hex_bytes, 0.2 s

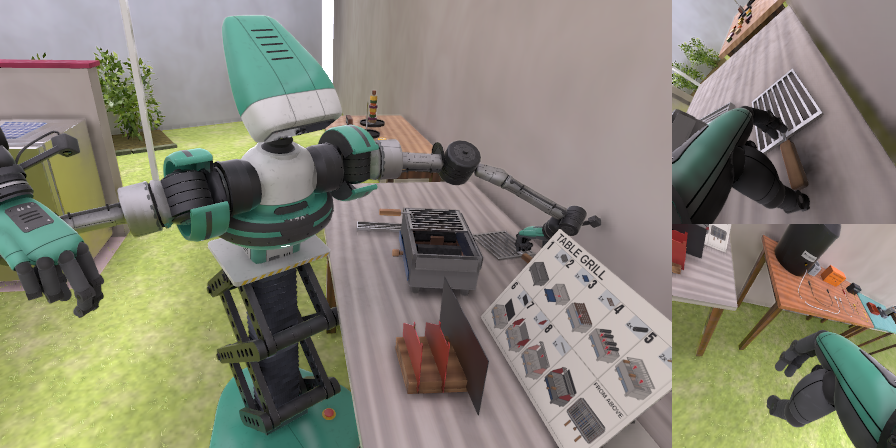R -333 343 449, 0 100 0, 87 0 -50, 32, tips 15 23 124, 24 71 126, 6 71 125, -10 41 66, -21 40 60. L 615 670 1119, -2 100 9, 26 9 -96, 83, tips 15 2 125, 24 -96 125, 6 -96 125, -10 -40 66, -21 -39 59. Base. Camera 709, 1 45 89, 100 -2 0

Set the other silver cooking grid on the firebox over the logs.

800800800800800800A9B80080080080080080080080080080080080080080080080080E84D800800800224800800800800800800800800800800800800800800800800800800
